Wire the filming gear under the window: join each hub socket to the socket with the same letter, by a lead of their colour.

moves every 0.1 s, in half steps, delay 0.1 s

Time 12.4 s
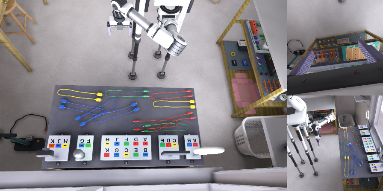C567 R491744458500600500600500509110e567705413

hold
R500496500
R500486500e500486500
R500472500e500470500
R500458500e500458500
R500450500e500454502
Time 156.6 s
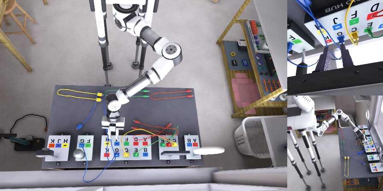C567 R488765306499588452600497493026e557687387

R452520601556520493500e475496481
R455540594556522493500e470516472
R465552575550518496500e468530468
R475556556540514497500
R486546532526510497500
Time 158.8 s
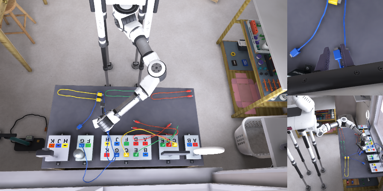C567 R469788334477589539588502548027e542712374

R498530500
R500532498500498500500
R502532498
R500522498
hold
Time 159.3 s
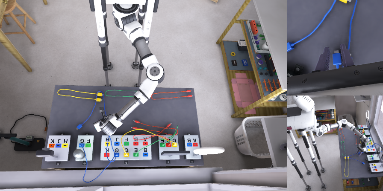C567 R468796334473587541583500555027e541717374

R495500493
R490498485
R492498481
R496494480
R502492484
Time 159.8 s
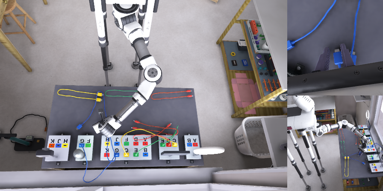C567 R467796331473587541583500555027e538718373

R507494489
R507496495
R504498498
hold
hold
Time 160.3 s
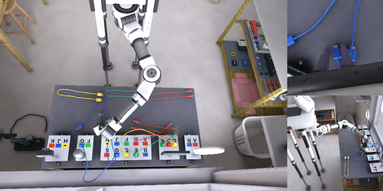C567 R468795329473587541583500555027e537717373

R502500498500498498500
R504500498498494498500
R505500495496492499500
R505500495496492499500
hold
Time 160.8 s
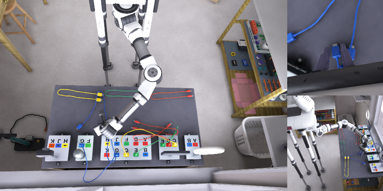C567 R469795328472588538580500559027e539717373

hold
hold
R500500500500500498473
hold
R500500500500500500500
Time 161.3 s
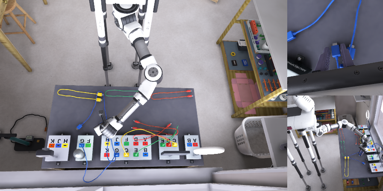C567 R469795328472589537580500560020e539716373

hold
hold
hold
R500496500e502490502
R500488500498502500500e502484500
R502472498492504497500
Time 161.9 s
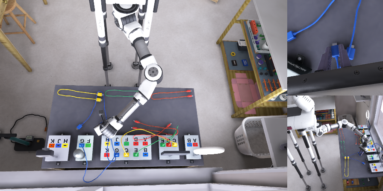C567 R469794328472589537580500559019e539715373

R505450493481510494500
R511430489470516490500
R518418482460524485500e522410515
R529418472454528484500e523404521
R538420463452528484500e526412529
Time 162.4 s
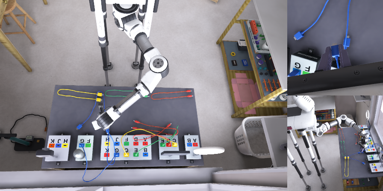C567 R473776324486598512590507544019e545696377

R549430454449528482500e526424533
R557442444449528482500e529436537
R562460434449528482500e526454533
R563476426451530482500e526472529
R553498427454528484500e520494518
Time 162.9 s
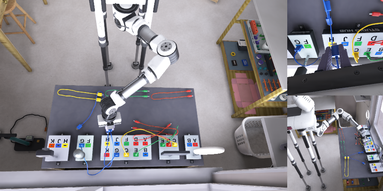C567 R488763308500595468599505515019e552681385

R540518432460522487500e515508508
R526538448471516492500e508524497
R514556468483508494500e503536490
R504564485e498540486
R499560496498500500500e496538486
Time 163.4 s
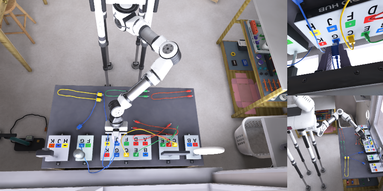C567 R494773296501585447600499502019e554688384

R500548502e499528492
R501532506
R499516508
R499508508500500500500
R501504506
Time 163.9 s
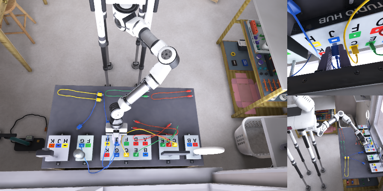C567 R494781297501585447600500502019e554692383

hold
hold
hold
R500504500500498500500
R502508502
R502512502500498500500
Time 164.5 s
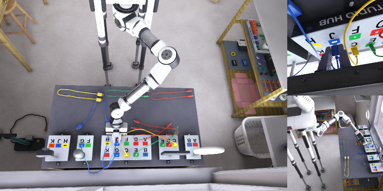C567 R494782298502585447600500502019e554693383

R500514500
R500512500
R500512500
R500512500
hold
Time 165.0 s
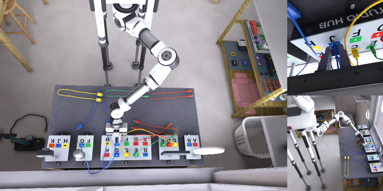C567 R494784298502584446600500503019e554695383

hold
R500514500
R500518500
R500524500
R500532500
R500536500e493514493
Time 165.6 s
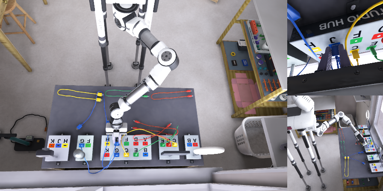C567 R494785298502584445600500503019e554696383

R500536502
R500538502
R500534502
R500522502
R500508500
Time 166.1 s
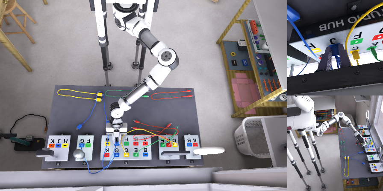C567 R494785298502583444600500503019e554696383

R500502500
R500500500
hold
hold
R500498502502500498510
R500498502502500498507
